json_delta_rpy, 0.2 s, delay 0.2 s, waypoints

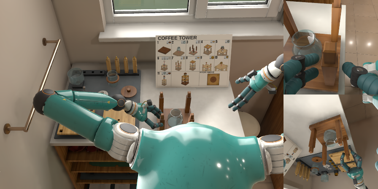R 328 -171 1133, 14 53 -84, -97 24 0, 126, tips 0 -75 146, 12 74 147, -12 74 147. L 315 136 939, 15 -76 -63, -99 -17 -3, 33, tips 0 25 145, 12 -24 146, -12 -25 146. Base. Camera -471 95 1971, 67 10 -74, 11 -99 -4

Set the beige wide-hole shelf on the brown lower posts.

{"right": {"position": {"x": -0.5, "y": 0.6, "z": 0.3}, "rotation": {"roll": 0.0, "pitch": -0.2, "yaw": 0.0}}, "left": {"position": {"x": -1.3, "y": 39.4, "z": 18.6}, "rotation": {"roll": 2.2, "pitch": 3.5, "yaw": 5.9}, "thumb": {"thumb_x": 0.0, "thumb_y": 0.8, "thumb_z": 1.0}, "index": {"index_x": 0.0, "index_y": -0.2, "index_z": -0.1}, "middle": {"middle_x": 0.0, "middle_y": 0.5, "middle_z": -0.1}}, "base": {"forward": 0.0, "left": -0.4, "turn_left": 0.0}}
